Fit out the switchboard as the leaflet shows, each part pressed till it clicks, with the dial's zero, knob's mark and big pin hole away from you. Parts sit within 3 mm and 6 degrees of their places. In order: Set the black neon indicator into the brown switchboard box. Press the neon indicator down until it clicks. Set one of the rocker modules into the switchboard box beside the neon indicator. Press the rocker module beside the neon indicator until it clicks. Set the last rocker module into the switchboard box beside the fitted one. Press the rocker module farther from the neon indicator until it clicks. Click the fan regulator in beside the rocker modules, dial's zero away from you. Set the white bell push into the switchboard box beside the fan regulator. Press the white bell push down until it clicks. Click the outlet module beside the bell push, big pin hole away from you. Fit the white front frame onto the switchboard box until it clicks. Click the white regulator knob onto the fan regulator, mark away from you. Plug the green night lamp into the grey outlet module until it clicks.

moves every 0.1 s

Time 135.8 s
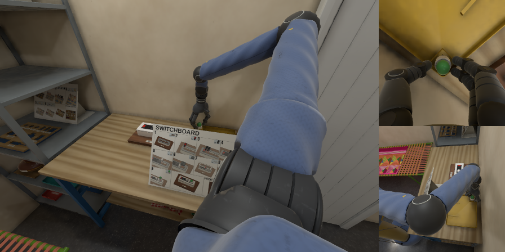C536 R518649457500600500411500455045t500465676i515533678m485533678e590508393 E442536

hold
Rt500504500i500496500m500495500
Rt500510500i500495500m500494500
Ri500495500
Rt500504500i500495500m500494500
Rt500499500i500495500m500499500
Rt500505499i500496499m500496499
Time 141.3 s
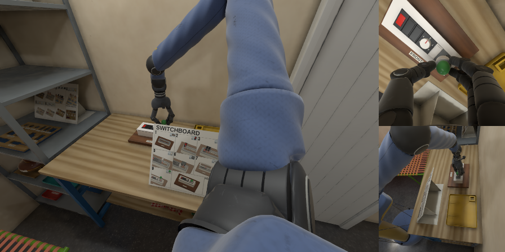C536 R459630437499600499590501544028t500475676i515526678m485526678e538476392 E442536

R501509499
R500508499500500500500
R501504499
R501500498
hold
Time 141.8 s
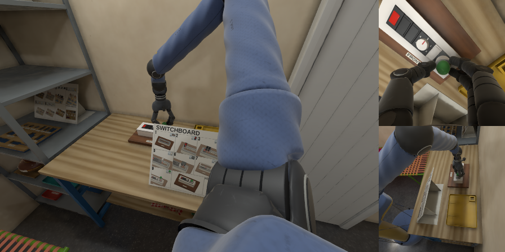C536 R460634437500600499590501544028t500475676i515526678m485526678e536478394 E442536

hold
R500503499
R500509499
R500511499
R500510499
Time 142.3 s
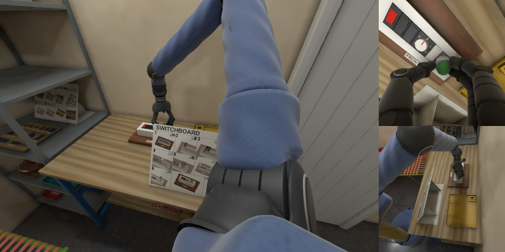C536 R459637437500600499590500544028t500475676i515526677m485526678e535479395 E442536

R501510499t500521492i500484495m500482494
Rt500522491i500483495
Rt500523491i500482495m500481494
hold
R502507499
R501503499
R501499499
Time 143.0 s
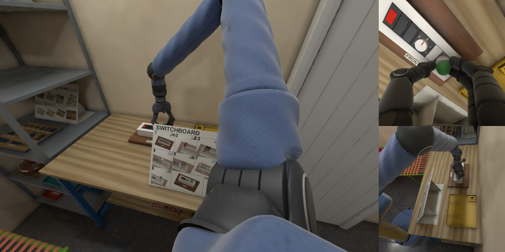C536 R459637437500600499590500544028t500476676i515526677m485526678e535480396 E442536

R501497499
R501495498
R501495498
hold
hold
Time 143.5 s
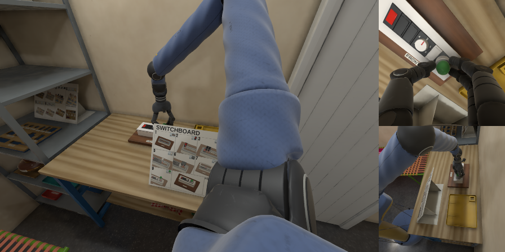C536 R460636436500600499590501544028t500475676i515525678m485526678e536479394 E442536

Rt500512496i500491497m500491497
Rt500501500i500499500m500499500
Rt500499500i500502500m500502500
Rt500498500i500503500m500503500
Rt500497500i500504500m500504500
Rt500495500i500504500
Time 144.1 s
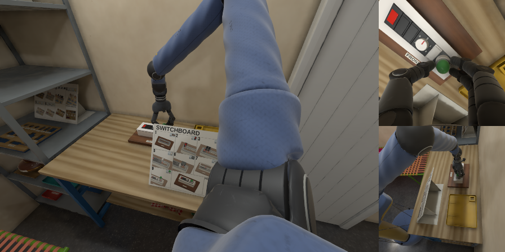C536 R460636437500600499590501544034t500472677i515529678m485529678e536479395 E442536

hold
Rt500497500
R500498499
Rt500499500
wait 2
R500490499t500492500i500508500m500508500
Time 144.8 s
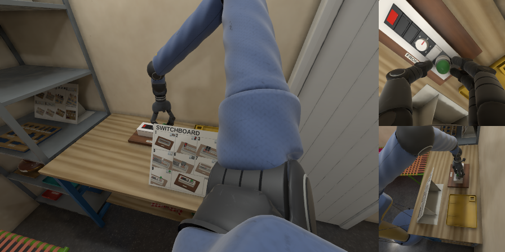C536 R460636437500600499590501544041t500467677i515532678m485531678e536479395 E442536

R501480498t500486500i500514500m500514500
R504467498
R511459497
R524461496t500497500
R537468495501500500500
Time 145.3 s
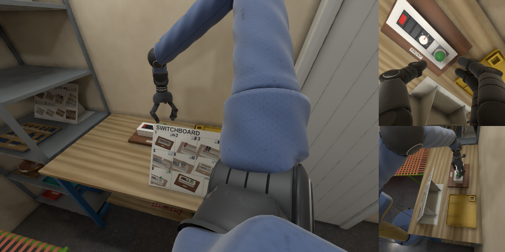C536 R465620436499600499590501544068t500454677i515545678m485544678e545470387 E442536

R544477496
R544483496
R534489496
R523492497
R512496498
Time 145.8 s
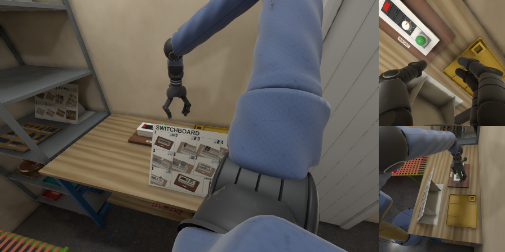C536 R483612435499600500590501544069t500453677i515545678m485545678e561466379 E442536

hold
hold
hold
hold
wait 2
R501498498
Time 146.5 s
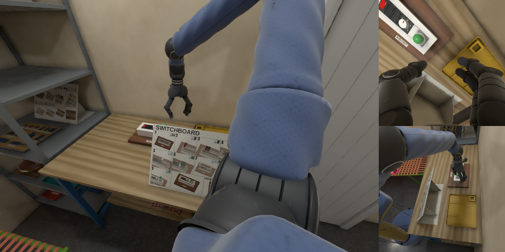C536 R484612435500600500590500544069t500453677i515545678m485545678e562465379 E442536

hold
hold
hold
hold
hold
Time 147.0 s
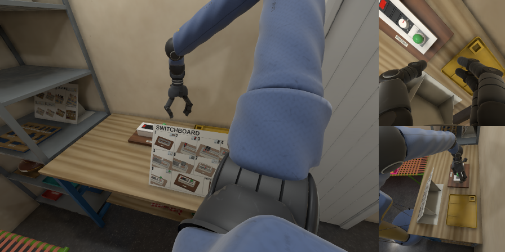C536 R485612435500600500590500544069t500453677i515545678m485545678e562465379 E442536

hold
hold
hold
hold
hold
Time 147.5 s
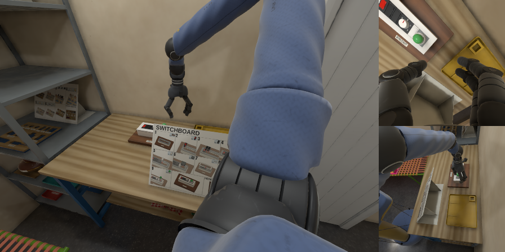C536 R485612435500600500590500544069t500453677i515545678m485545678e562465379 E442536

done
